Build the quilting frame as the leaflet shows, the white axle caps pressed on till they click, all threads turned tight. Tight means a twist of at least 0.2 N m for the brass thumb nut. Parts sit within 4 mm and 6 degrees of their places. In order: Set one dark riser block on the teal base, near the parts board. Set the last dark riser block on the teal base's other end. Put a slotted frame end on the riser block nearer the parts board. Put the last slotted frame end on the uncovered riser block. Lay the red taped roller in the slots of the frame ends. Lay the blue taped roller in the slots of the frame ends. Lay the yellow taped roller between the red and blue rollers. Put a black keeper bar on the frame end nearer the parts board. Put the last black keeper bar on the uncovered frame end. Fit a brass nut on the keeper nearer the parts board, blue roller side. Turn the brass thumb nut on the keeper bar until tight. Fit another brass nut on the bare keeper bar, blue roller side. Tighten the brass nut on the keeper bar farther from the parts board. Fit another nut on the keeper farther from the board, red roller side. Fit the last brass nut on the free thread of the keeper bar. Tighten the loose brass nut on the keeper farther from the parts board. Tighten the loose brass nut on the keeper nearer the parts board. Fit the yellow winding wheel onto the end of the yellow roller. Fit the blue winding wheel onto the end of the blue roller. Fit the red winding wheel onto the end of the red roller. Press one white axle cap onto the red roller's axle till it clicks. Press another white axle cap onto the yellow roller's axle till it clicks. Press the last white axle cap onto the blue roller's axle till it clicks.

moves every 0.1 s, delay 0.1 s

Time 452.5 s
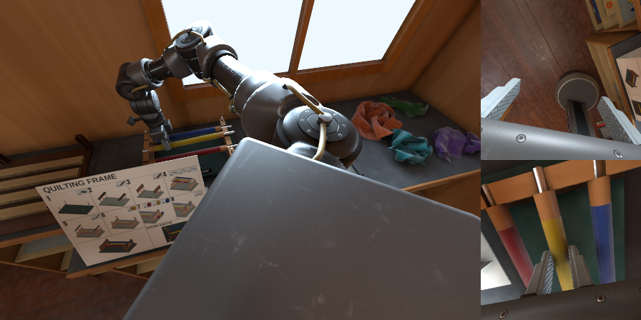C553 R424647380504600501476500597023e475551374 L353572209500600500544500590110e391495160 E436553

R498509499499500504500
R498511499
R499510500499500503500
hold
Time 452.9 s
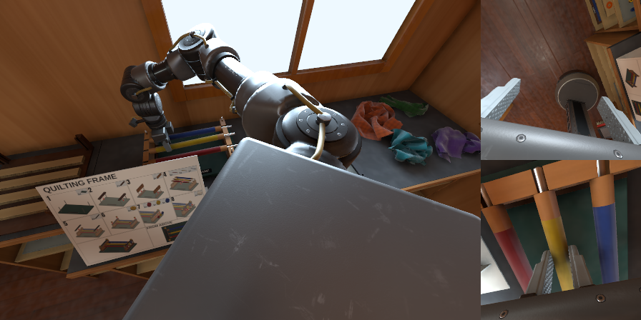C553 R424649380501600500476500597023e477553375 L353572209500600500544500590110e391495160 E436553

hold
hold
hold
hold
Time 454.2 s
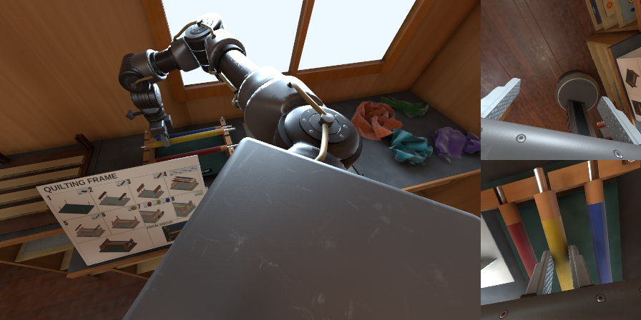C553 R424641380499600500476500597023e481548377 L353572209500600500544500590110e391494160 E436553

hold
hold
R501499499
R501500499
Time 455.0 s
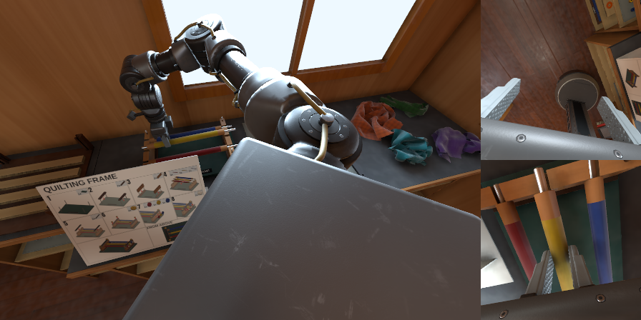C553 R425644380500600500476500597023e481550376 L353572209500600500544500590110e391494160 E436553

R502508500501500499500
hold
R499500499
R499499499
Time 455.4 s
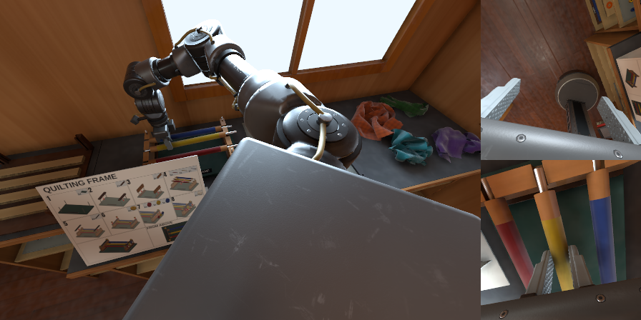C553 R426647380500600500476500597023e480551376 L353572209500600500544500590110e391495160 E436553

R498499499
hold
R499499500
R499500499
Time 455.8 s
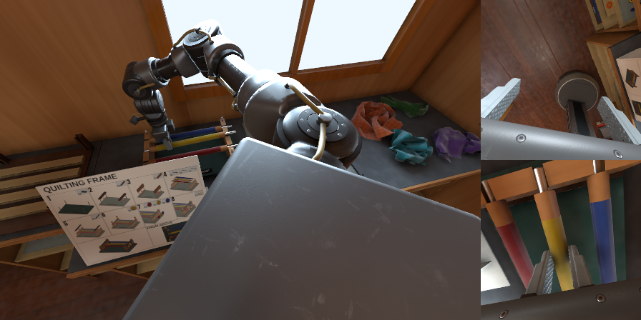C553 R425647380500600500476500597023e480551376 L353572209500600500544500590110e391494160 E436553

R499504499499500502500
R500508499499500504500
R501510500499500504500
R502510501
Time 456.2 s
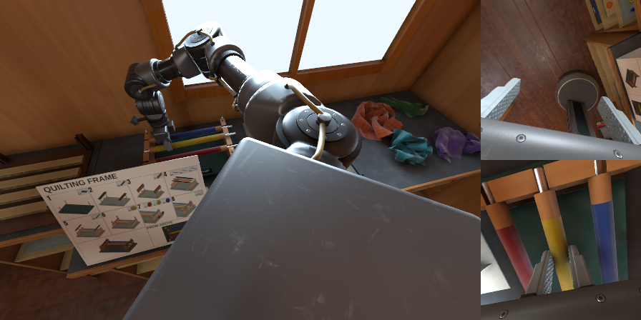C553 R425649380497600500476500597023e482553377 L353572209500600500544500590110e391495160 E436553

hold
R502508501
R502508500499500500500
hold
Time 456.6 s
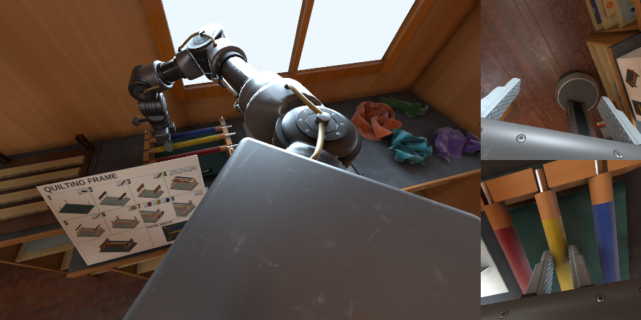C552 R424649381496600500476499597023e482553378 L353572209500600501544500590110e391495161 E436553

hold
R502502500
R501496500
R501488500
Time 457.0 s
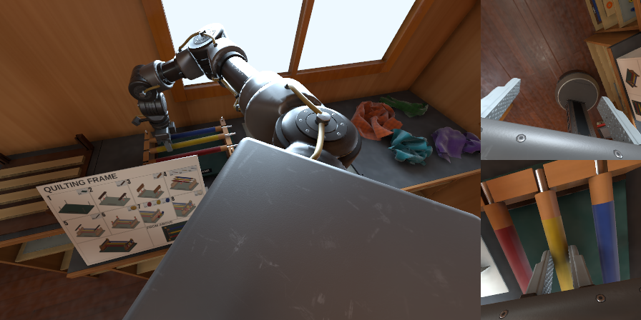C553 R425649380496600499476500597023e483553378 L353572209500600500544500590110e391495160 E436553

R500479500
R500478499
R499482499
hold
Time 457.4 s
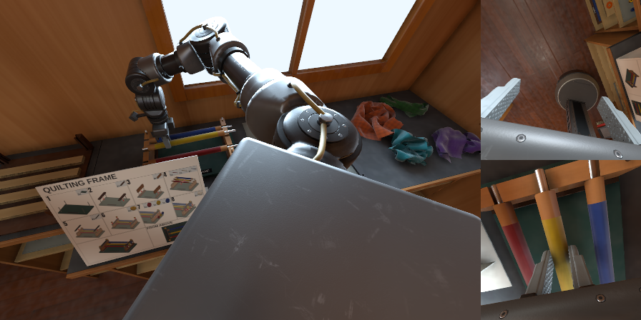C553 R425643380495600499476500597023e484550378 L353572209500600500544500590110e391494160 E436553

R499496500
hold
hold
R501500500
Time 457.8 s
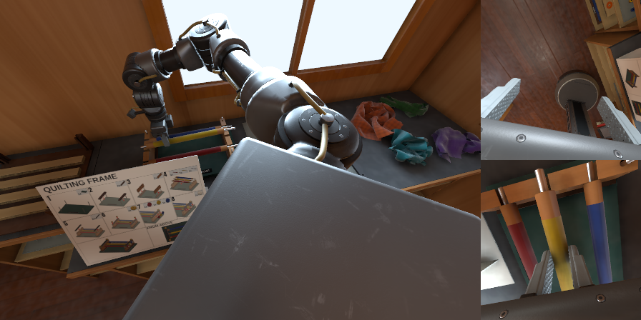C553 R424641380496600499476500597023e484548378 L353572209500600500544500590110e391494160 E436553

R501502500
R502507500500499499500
R502511500
R502512501501499499500
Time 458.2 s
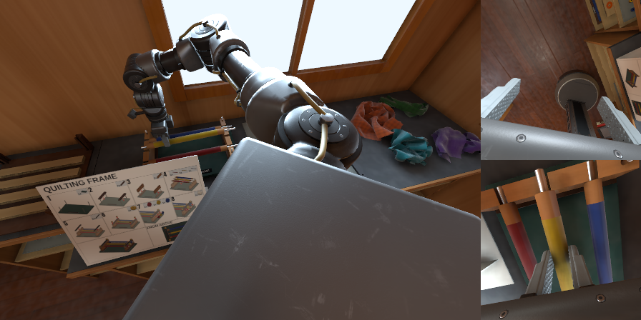C553 R425642380496600499475500597023e484549378 L353572209500600500544500590110e391495160 E436553

R501509501
R500505500
R499501499
hold
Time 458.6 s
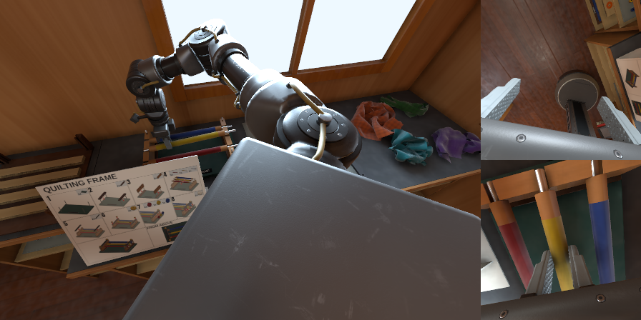C553 R425646380496600499474500597023e483551377 L353572209500600500544500590110e391494160 E436553

R499499499500500499500
R499500499
R498500499
hold
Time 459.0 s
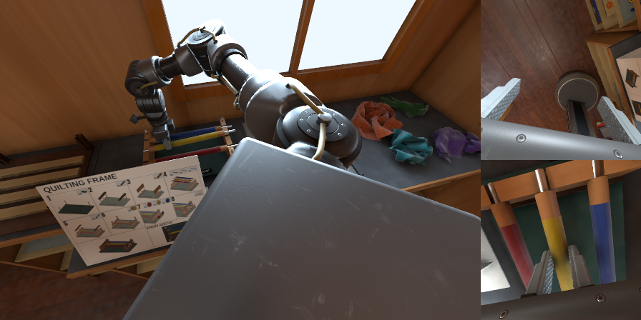C553 R424646380497600499474500597023e482551377 L353572209500600500544500590110e391494160 E436553

R499502500500500501500
R500506500499500503500
R501509500499500504500
R501510500
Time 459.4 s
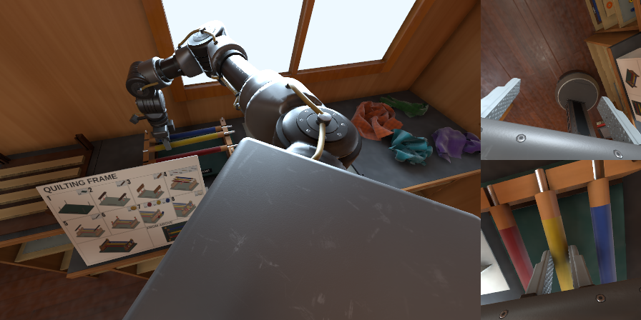C553 R424647380495600499475500597023e483552378 L353572209500600500544500590110e391495160 E436553

R502508500500500501500
hold
hold
hold
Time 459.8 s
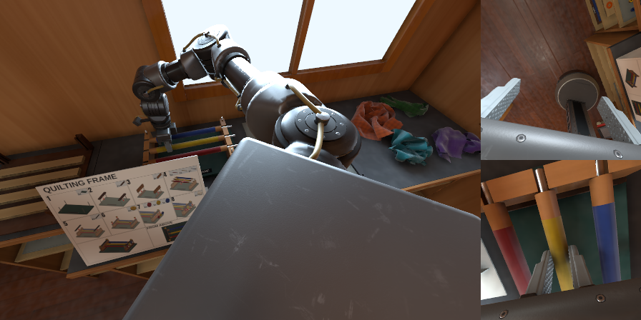C553 R424650380492600498475500597023e485554378 L353572209500600500544500590110e391494160 E436553

hold
R500501500500500500514
hold
hold
hold
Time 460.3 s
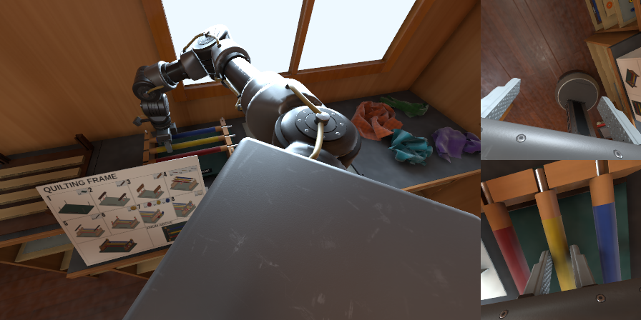C553 R424651380492600498475500597034e485554378 L353572209500600500544500590110e391495160 E436553

R500500500
hold
hold
hold
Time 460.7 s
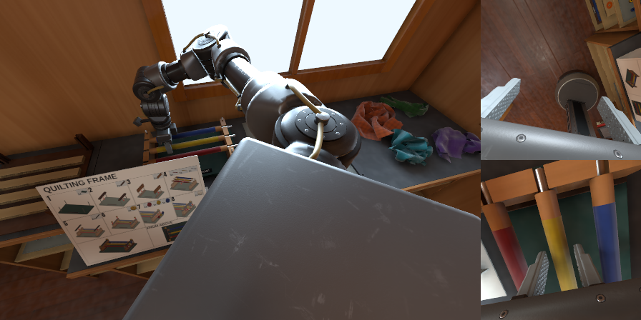C553 R424651380492600498475500597037e485555378 L353572209500600500544500590110e391495160 E436553

hold
hold
R501500501
hold
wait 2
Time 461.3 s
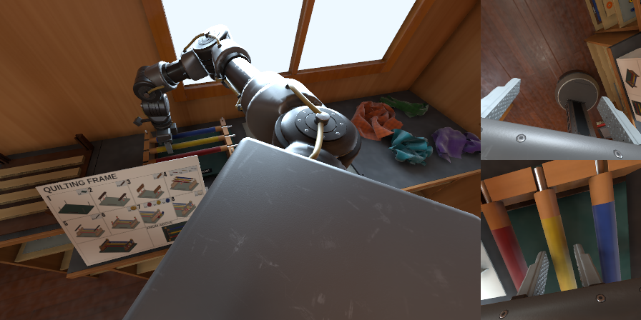C553 R425651380492600498475500597037e485554378 L353572209500600500544500590110e391495160 E436553

R500491500
R502480500
R509465501e514476506
R521457503
R538463506
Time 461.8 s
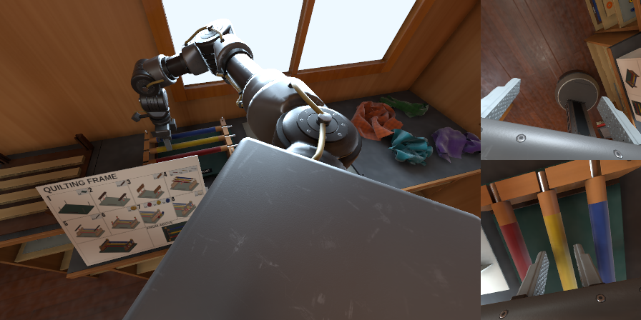C553 R427641381492600499475499597037e491547380 L353572209500600500544500590110e391494160 E436553

R552477507499501499500
R560489507
R561494506500501499500
R562498503
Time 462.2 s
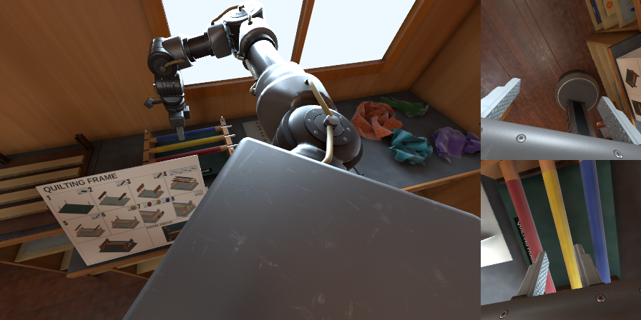C553 R447632383492600498475500597037e512544386 L353572209500600500544500590110e391494160 E436553

R560498499500500498500
R561498496
R561498494500501498500
R560500492
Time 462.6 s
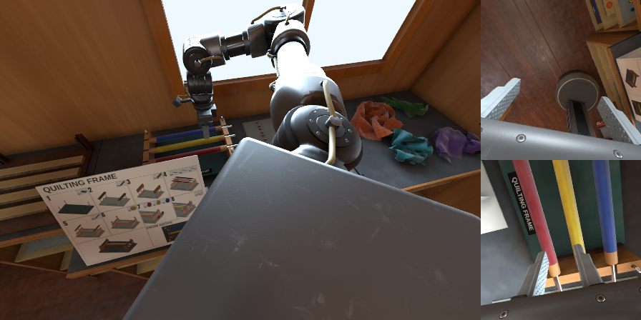C553 R468632383494600499476500597037e530546386 L353572209500600500544500590110e391494160 E436553

R560503489500501498500
R558508486
R558513484500501498500
R555517481
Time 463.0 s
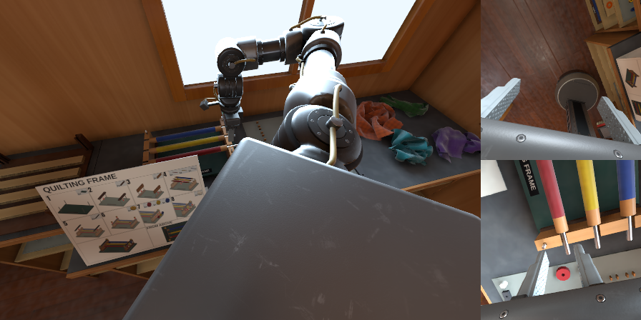C553 R492633379495600499477500597037e553550382 L353572209500600500544500590110e391494160 E436553

R553520479500501499500
R552522476e545502475
R551522474500501499500e542496474
R549521473
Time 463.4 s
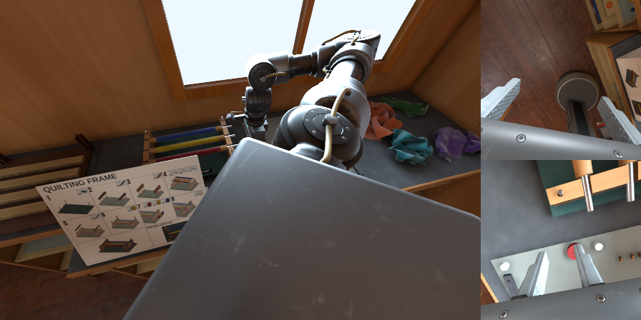C553 R513641371496600499478500598037e573554372 L353572209500600500544500590110e391494160 E436553

R548522471500501499500
R546522469500501499500
R546523467e535501467
R543523465500500499500e534505463 Le500501500
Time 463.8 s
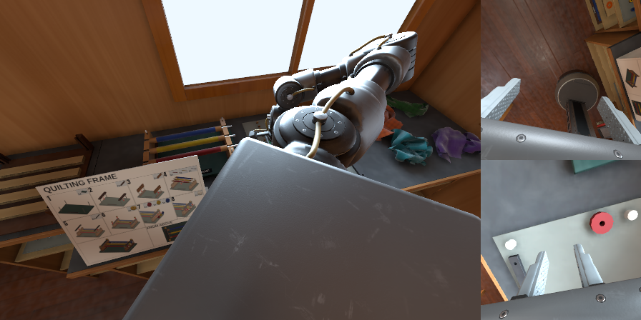C553 R533650359498600500479500598037e588552361 L353572209500600500544500590110e391495160 E436553

R542524464e535508459
R539524463500501499500e533510456
R536525466
R527519473
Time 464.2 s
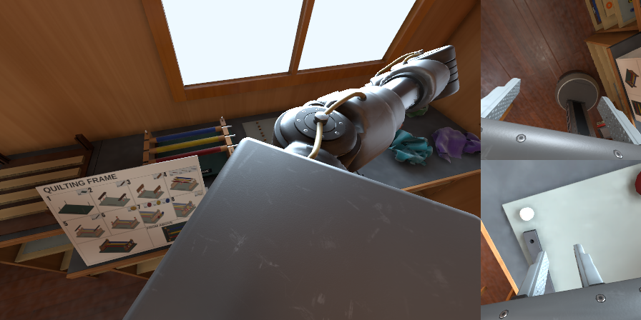C553 R549659345499600500480500598037e601555345 L353572209500600500544500590110e391495160 E436553

R518514481
R508507491
hold
hold
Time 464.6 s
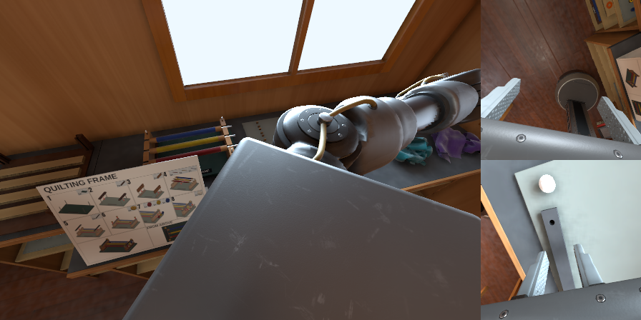C553 R557666337499600500480500598037e608559333 L353572209500600500544500590110e391495160 E436553

R500500500
hold
R505502500
R512505502
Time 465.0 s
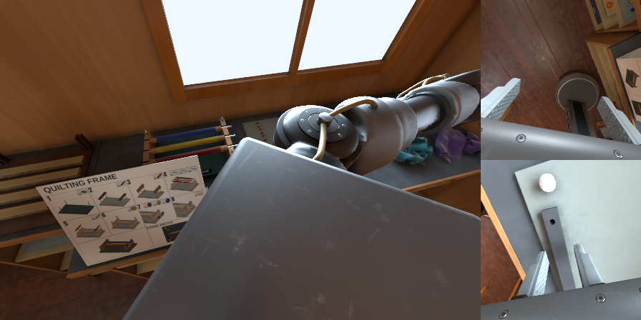C553 R558666337500600500480500598037e609558332 L353572209500600500544500590110e391495160 E436553

R514510502
R509514501
R502514500
hold
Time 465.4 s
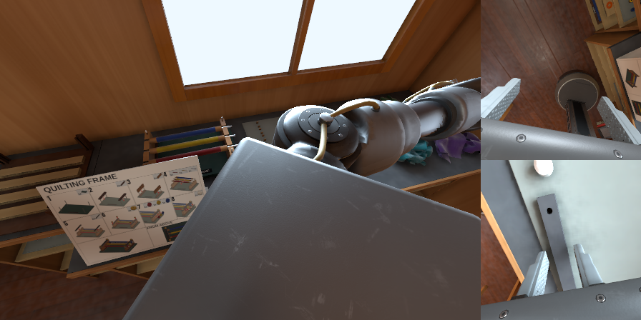C553 R562669338500600500480500598037e610560328 L353572209500600500544500590110e391495160 E436553

hold
hold
R500500500500501500463
hold
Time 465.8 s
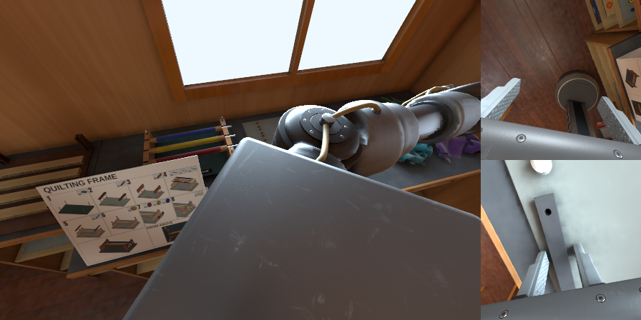C553 R562671338500600500480500598037e610562328 L353572209500600500544500590110e391495160 E436553

hold
hold
hold
hold
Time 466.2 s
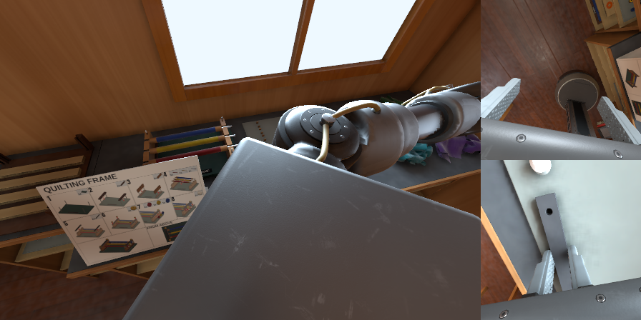C553 R562671338500600500481500598021e610562328 L353572209500600500544500590110e391495160 E436553

R499491501e499494502
R496481505500502500500e497485509
R487470513500508500500e490477524
R478466523500514499500e482475540
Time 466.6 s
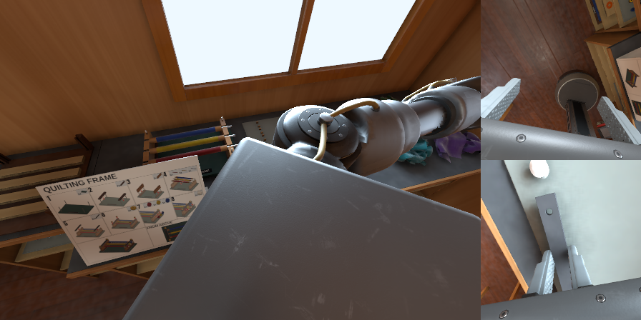C553 R560666339499600500483500599021e610559329 L353572209500600500544500590110e391495160 E436553

R470471529500518499500
R467478533500520500500
R466484534500521500500
R467486534500521500500e472498537
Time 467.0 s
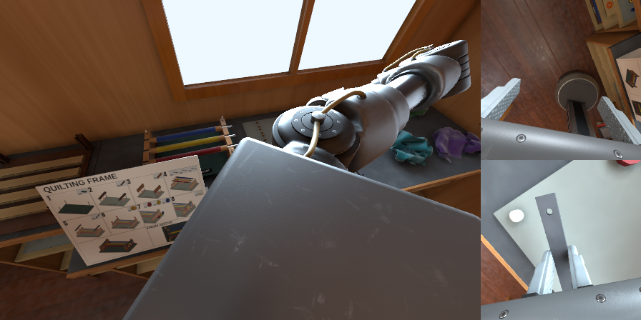C553 R549655350500600500508500600021e601551346 L353572209500600500544500590110e391495160 E436553

R466487534501521500500e470501533
R466487534501521500500e472502530
R466487534500521500500e471502528
R466488535500521500500e471504525
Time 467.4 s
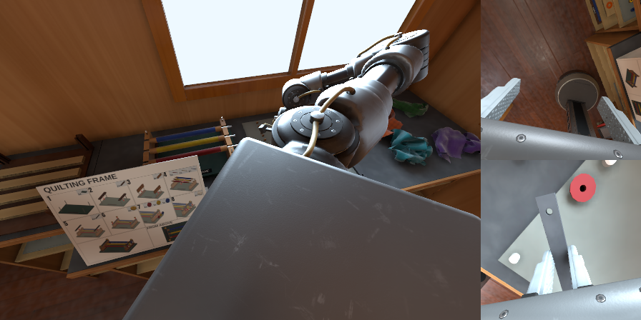C553 R536650364500600500536500593021e590550359 L353572209500600500544500590110e391495160 E436553

R466489535500521500500e471504524
R466488535501521500500e470503523
R467489534501521500500e470503521
R466489534501521500500
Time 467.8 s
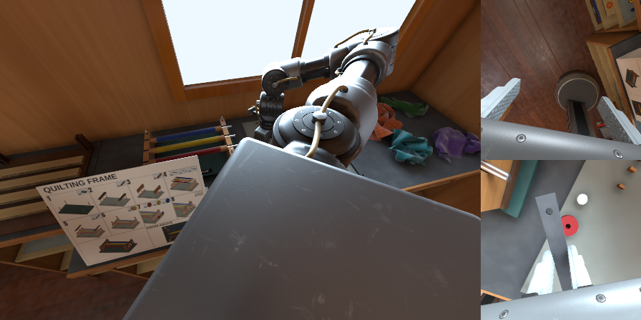C553 R522646378500600500561500579021e578551369 L353572209500600500544500590110e391495160 E436553

R467490533500520500500
R466490534500520500500
R466490534500521500500
R466491534500521500500
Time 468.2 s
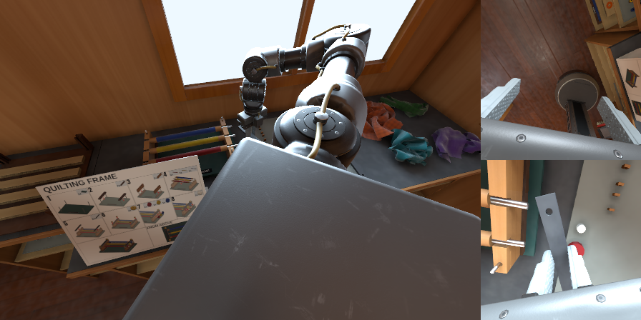C553 R507641393500600500583500555021e562552378 L353572209500600500544500590110e391495160 E436553

R467493533501520500500
R468494532501520500500
R474496527501517500500
R479498521500513500500
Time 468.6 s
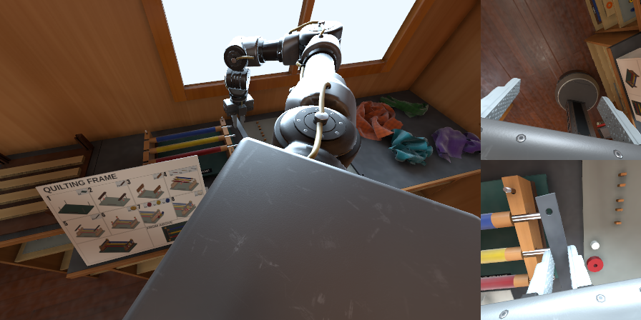C553 R496639404500600500594500533021e551552382 L353572209500600500544500590110e391495160 E436553

R490500511
hold
R501499500501500500500
hold
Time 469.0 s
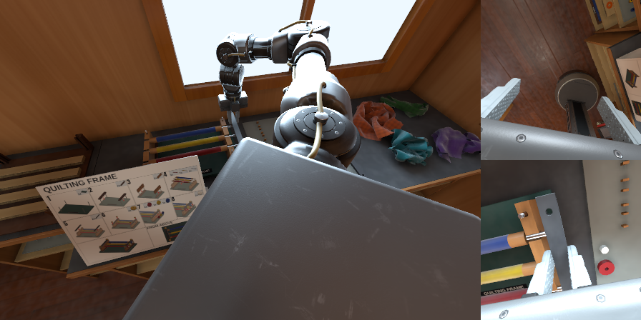C553 R492639408500600500597500526021e544552384 L353572209500600500544500590110e391495160 E436553

hold
R494501498
R487502497
R481503495
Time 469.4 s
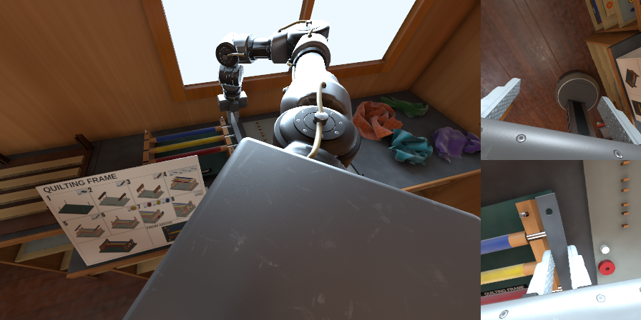C553 R490639408500600500597500526021e544552384 L353572209500600500544500590110e391495160 E436553

R479503495
R481502495e483498504
R486501497
R492500498
